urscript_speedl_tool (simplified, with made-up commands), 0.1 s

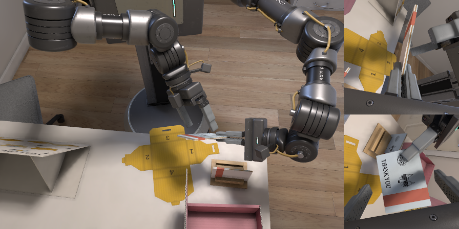R 41 674 371, 39 71 -59, 53 -70 -49, 110. L 101 704 345, -88 38 29, 4 -55 83, 4. Base. Camera 905, -5 86 51, 100 5 0

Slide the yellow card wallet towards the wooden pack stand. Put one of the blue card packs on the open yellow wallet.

right: speedl(in_tool([-0.001, 0.003, 0.069, 0.00, 0.00, 0.00]), a=5)
right: rq_move(0)
left: speedl(in_tool([0.000, 0.000, 0.000, 0.00, 0.00, 0.00]), a=5)
left: rq_move(255)
set_base([0.000, 0.000, 0.00])
